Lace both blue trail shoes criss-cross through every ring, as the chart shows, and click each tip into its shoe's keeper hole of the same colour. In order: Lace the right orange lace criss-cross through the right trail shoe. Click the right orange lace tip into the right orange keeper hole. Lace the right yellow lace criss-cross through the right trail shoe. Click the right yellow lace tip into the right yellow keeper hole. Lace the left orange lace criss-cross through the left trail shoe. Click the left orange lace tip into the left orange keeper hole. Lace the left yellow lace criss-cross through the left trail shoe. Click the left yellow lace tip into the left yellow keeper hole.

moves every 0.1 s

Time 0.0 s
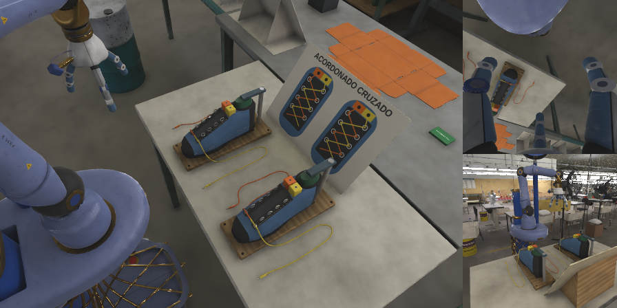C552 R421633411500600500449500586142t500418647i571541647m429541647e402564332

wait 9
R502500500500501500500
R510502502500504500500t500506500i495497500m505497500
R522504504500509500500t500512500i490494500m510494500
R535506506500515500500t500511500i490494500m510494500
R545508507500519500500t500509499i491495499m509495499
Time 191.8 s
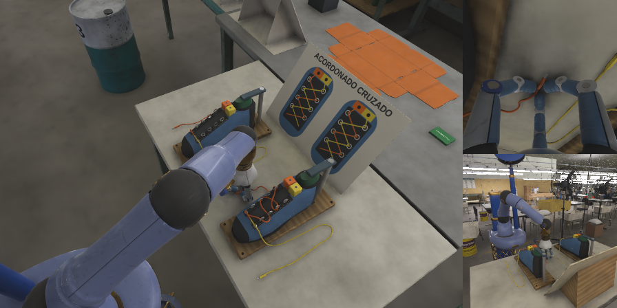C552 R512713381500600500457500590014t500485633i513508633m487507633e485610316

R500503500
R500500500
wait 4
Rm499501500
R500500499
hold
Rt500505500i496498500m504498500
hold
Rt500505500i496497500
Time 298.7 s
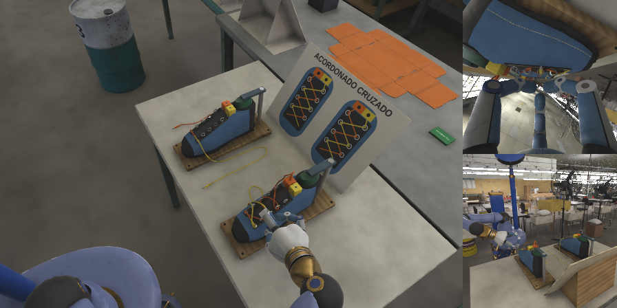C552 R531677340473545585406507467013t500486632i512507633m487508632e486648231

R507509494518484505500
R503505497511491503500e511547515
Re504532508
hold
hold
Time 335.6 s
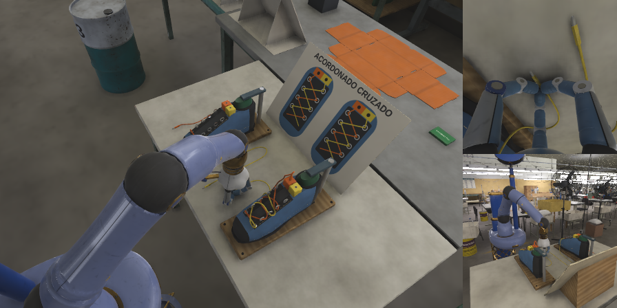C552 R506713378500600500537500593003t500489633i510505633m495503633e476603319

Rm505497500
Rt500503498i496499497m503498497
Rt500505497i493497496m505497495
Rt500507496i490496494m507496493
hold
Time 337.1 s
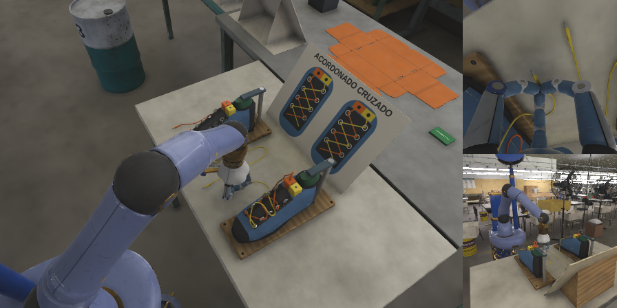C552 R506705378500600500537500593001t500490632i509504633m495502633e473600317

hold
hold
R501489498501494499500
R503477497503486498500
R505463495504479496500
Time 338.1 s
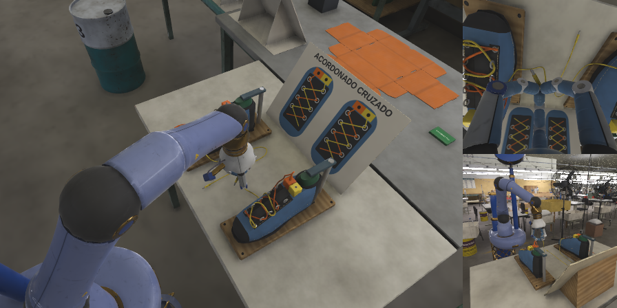C552 R512677373512598515474489596001t500490632i509504633m495502633e463587300

R523467480505464485500
R524471478505464483500
R525472478504465481500e485492470
R526473477503467480500
R524478479502469480500
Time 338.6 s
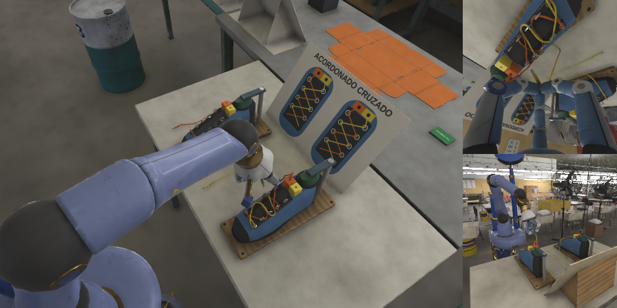C552 R525661362527590535420500561000t500491632i509505633m495502633e454582284

R522484482501472480500
R517500489500480484500
R512516497500488489500
R505529504500494495500
R501533506
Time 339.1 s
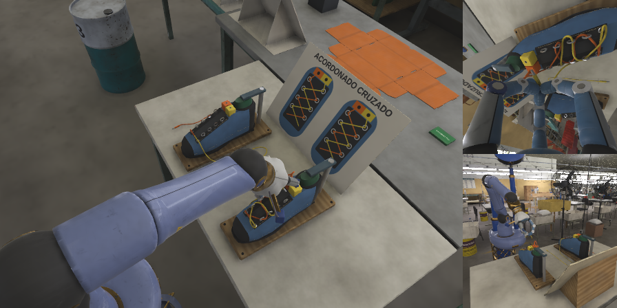C552 R533663359535582545408521533000t500491632i509505633m495502633e457583277

R500532507
R500527506
R500516503
hold
hold
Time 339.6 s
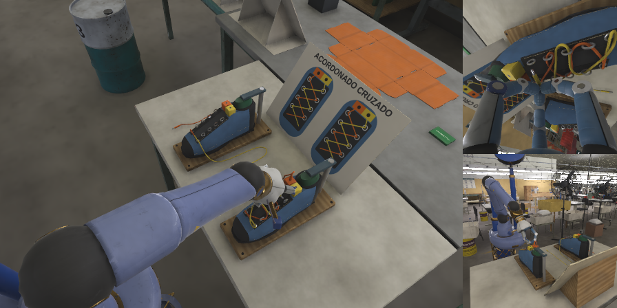C552 R533674361535582545408521532000t500491632i509505633m495502633e462585279

hold
hold
hold
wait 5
R501501501501500500500
R502503501502502500500
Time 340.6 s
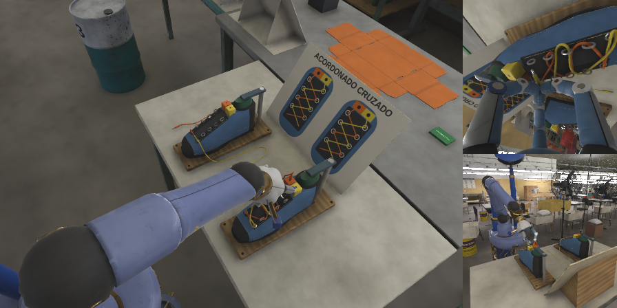C552 R533674361535582546408521533000t500491632i509505633m495502633e462586279

R503505501
R502504501501502501500
R503504501501502501500
R502503501
R502502501
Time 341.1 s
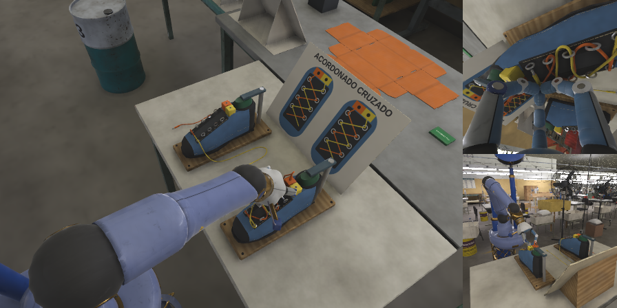C552 R535676362535581546409519536000t500491632i509505633m495502633e464586280

R502501499
R502501498
R502501497
R503501497
R503501496
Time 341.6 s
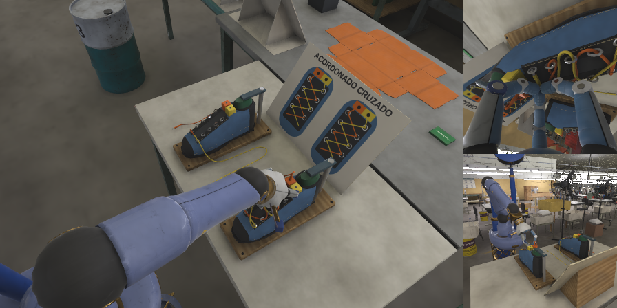C552 R536677361535581546409519536000t500491632i509505633m495502633e465587280

R503501496
R502501496
R502500497
R502500497
R503499496
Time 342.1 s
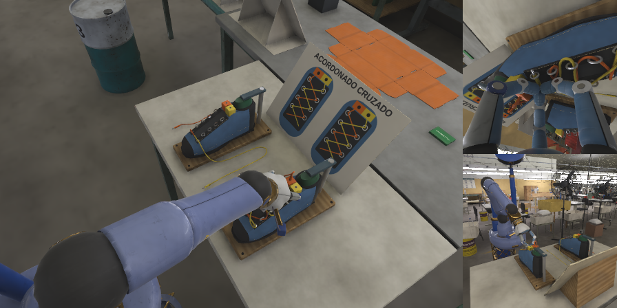C552 R537677359535581546409519536000t500491632i509505633m495502633e465587278

R503499496
R502499496
R502500497t500502499m505498497
Ri496498498m504498497
hold
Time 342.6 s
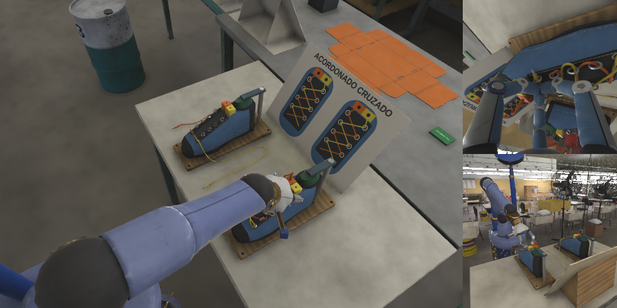C552 R538677357535581546409519536000t500490632i509505633m495502633e466588277

Rt500501499i497499498m503499498
Rt500499500i500500499m499502499
Rt500497500i502502499m494504499
Rt500497500i503502499m493505499
Ri503502500
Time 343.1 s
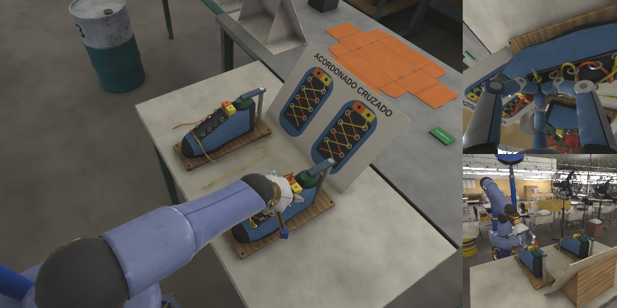C552 R538677357536581546409519536008t500487632i511506632m490506632e466588277

hold
hold
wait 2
R498494498
R496489497500499500500t500499500
R495487494501495502500
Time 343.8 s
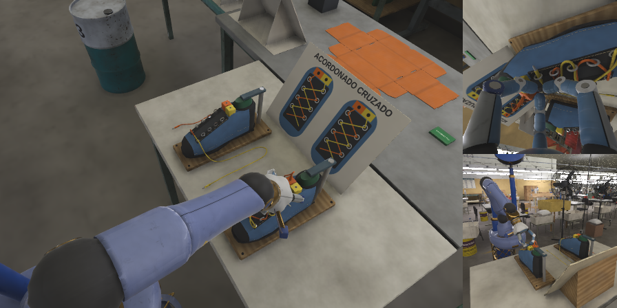C552 R538675357535581546409519536011t500487632i512507632m488507632e464587276

R497488491503488504500
R502492487508478506500
R507496484513470507500
R511499482519466507500
R511501483524465507500e552599448
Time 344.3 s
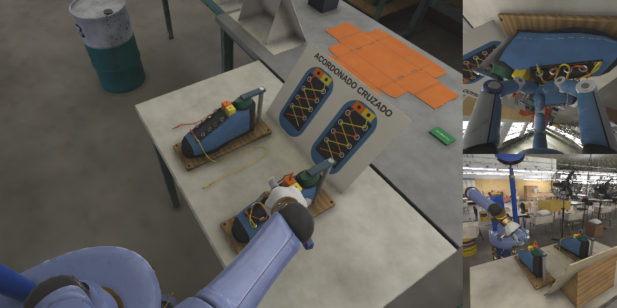C552 R538671350505574567400508499012t500486632i512507632m488507632e480608250

R511505485528468507500e548616466
R511509487530472508500e541622488
R510510490527479507500e527602505
R507509493521486506500
R503506497512493504500
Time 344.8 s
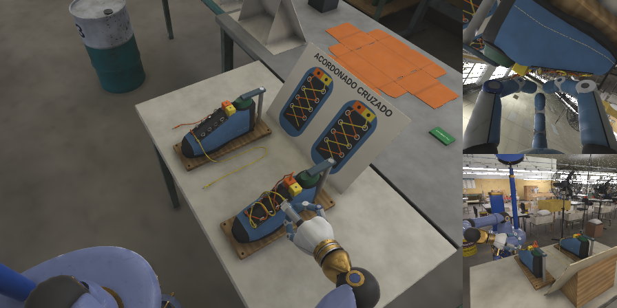C552 R542672344465536587409508460012t500486632i512507632m488507632e497658244

Re503520506
R500500501501499500500
hold
hold
R499507507502500497500e501516503
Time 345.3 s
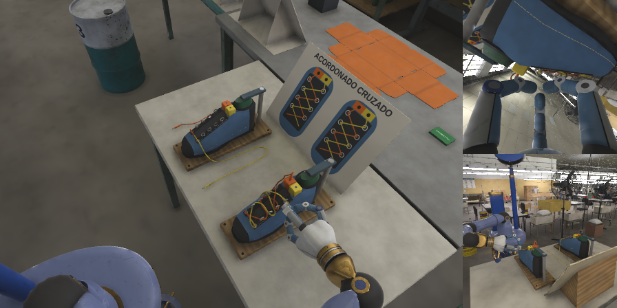C552 R542673344462532587410508458012t500486632i512507632m488507632e498663246

R499513513504500494500e502530507
R499513515504500494500e500533508
R498510513503500495500e501523508
R497507511e500513505
R497504509501500499500
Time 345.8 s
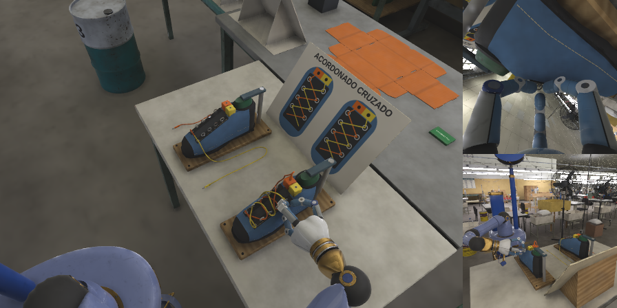C552 R542678351465531588411518458012t500486632i512507632m488507632e498675249

R497501505
hold
hold
Rt500503500i499500501m502499500
Rt500505500i497499501m504498500
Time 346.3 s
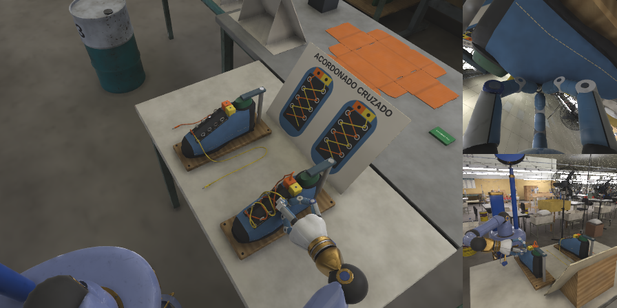C552 R541679352465530589411519459009t500488632i511506631m489507632e498675249

Rm504498500
Rt500505500i497499501m504497500
Rt500499500i502501501m504497500
R500500501
Rt500502499i500499500m500500499
